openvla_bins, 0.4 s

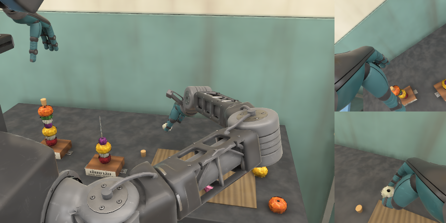R 3 50 1164, -48 75 46, 14 -45 88, 15, tips 15 26 125, 15 68 126, 6 44 68, -10 41 60. L -368 -177 968, 1 90 44, -21 44 -88, 96, tips 15 12 123, 21 -106 124, 4 -106 125, -13 -107 122. Base. Camera 681, -1 -90 -44

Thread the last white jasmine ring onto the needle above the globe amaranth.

91 111 93 128 122 124 1 128 128 128 128 128 128 128 128 128 128 128 128 128 128 128 128 128 128 255 128 128 128 128 128 128 128 128 128 128 128 128 128 128 128
